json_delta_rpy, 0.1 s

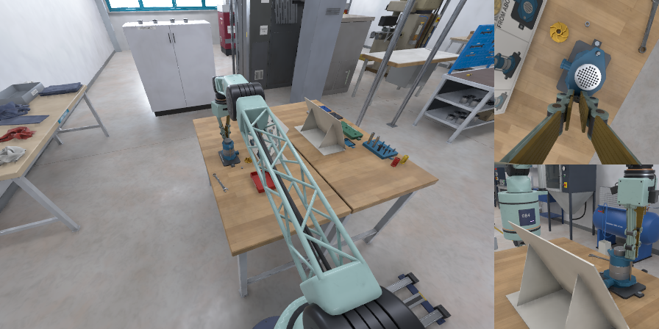R 1129 -48 152, -1 0 -100, -29 96 0, 12. Camera 58 182 858, 70 -25 -66, -34 -94 0

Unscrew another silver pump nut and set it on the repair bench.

{"arm": {"rotation": {"roll": -0.1, "pitch": -0.1, "yaw": 8.7}, "grip": 0.05}}
